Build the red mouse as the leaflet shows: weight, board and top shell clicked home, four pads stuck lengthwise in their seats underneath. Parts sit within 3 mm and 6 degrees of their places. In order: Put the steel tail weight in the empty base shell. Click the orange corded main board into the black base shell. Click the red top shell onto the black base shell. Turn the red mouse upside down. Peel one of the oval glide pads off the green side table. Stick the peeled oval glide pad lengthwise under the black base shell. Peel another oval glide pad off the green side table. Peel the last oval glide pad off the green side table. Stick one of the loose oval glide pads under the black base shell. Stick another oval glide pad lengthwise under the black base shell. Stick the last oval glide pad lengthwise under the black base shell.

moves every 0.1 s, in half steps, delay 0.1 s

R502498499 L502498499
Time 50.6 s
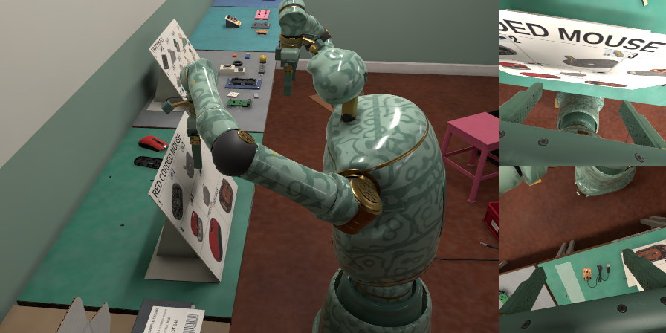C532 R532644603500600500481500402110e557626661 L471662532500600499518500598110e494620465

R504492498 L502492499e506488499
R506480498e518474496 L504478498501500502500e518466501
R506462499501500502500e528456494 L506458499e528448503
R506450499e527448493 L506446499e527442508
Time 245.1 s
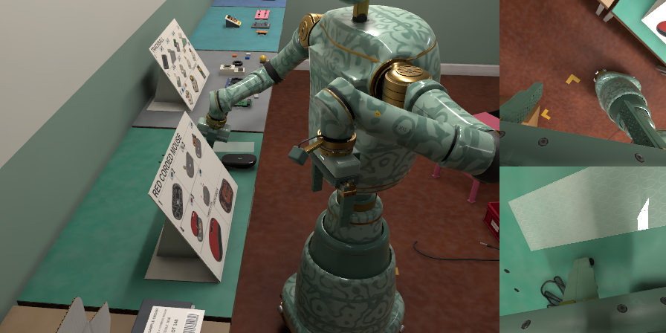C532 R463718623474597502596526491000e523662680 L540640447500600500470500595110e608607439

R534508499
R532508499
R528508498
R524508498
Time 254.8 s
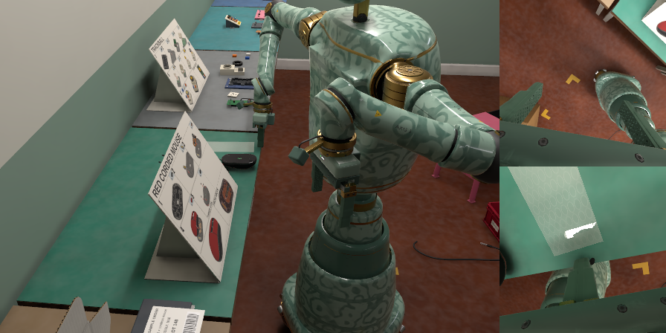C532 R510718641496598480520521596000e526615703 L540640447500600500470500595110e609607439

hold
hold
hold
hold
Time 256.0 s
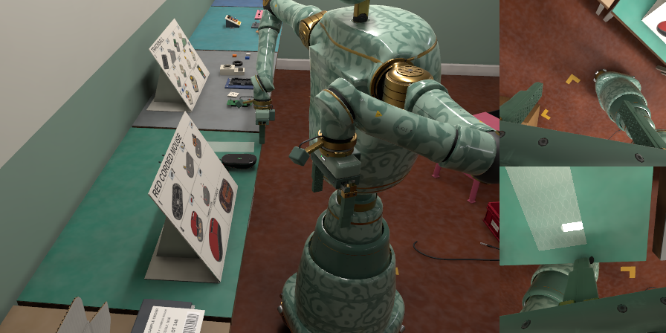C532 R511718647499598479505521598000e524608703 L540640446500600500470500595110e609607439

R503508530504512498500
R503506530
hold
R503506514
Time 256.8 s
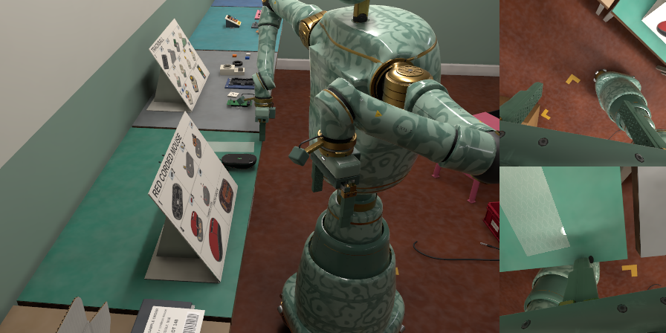C532 R511718652497598480513520597000e524604702 L540640446500600500470500595110e609607439

R503506516504514500500
R502506522504526500500
R504506526502520498500
R506506529
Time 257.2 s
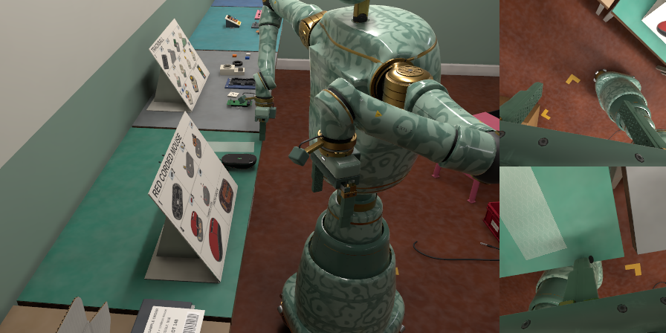C532 R511718653495598481522520596000e524603702 L540640446500600500470500595110e609607439

R508506529502496498500
R508506527504488500500
R510506529
R508506527
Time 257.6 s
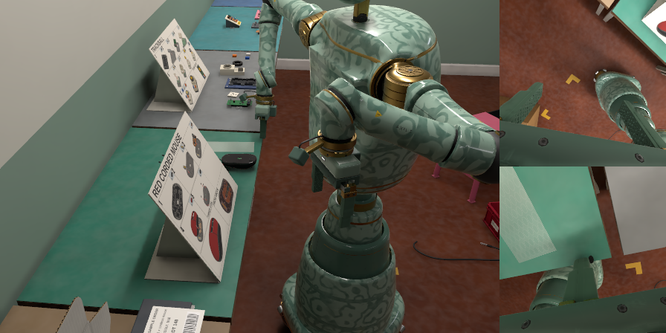C532 R512718657495598480522521595000e523600702 L540640446500600500470500595110e609607439

hold
R505506514
hold
hold
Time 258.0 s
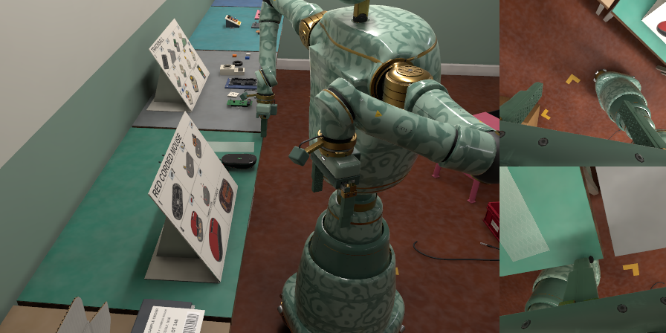C532 R513718659495598480520521596000e523599702 L540640446500600500470500595110e609607439

hold
R502504504
R502502500
R500498498
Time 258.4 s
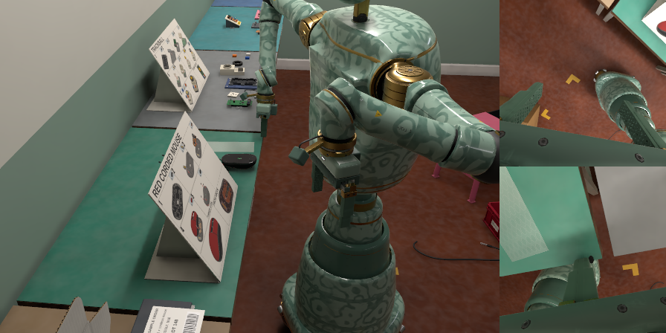C532 R513718660495598481520520596000e523599702 L540640447500600500470500595110e609607439

R500492498502500498500e489492493
R502486500506498499500
R504484504514496497500
R503480514524496496500
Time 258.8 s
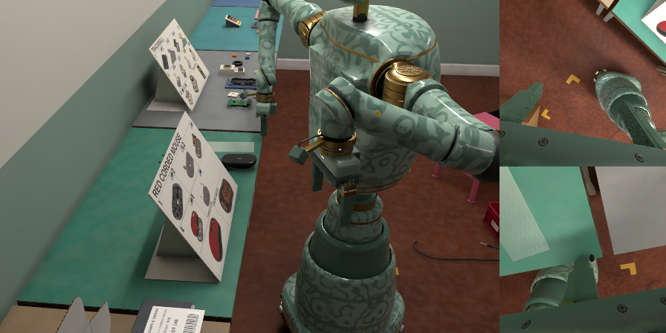C532 R513717660496599483519517597000e522598701 L540640447500600500470500595110e608607439

R504478526531494495500
R505488535535494495500
R507500537535494495500
R506510527526494496500
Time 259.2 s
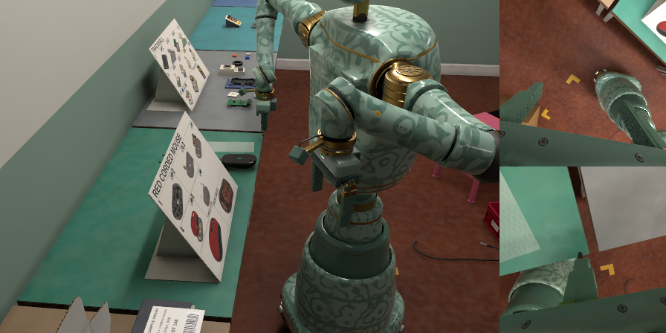C532 R513713665500600504516496599000e520596700 L540640447500600500470500595110e609607439

R501512514518496498500
R500508504
hold
hold
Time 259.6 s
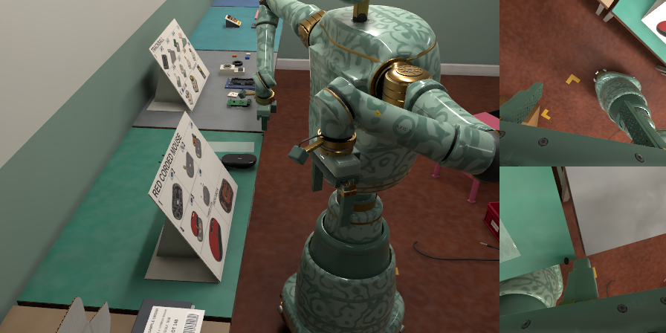C532 R514715668502598519513481597000e521603701 L540640447500600500470500595110e609607439

hold
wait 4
R502510500
R502518502
R500518502
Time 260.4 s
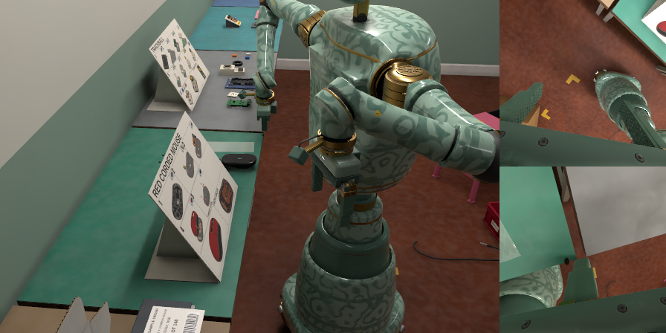C532 R514716668502598519513481597000e522604702 L540640447500600500470500595110e609607439

R500514502
hold
hold
hold
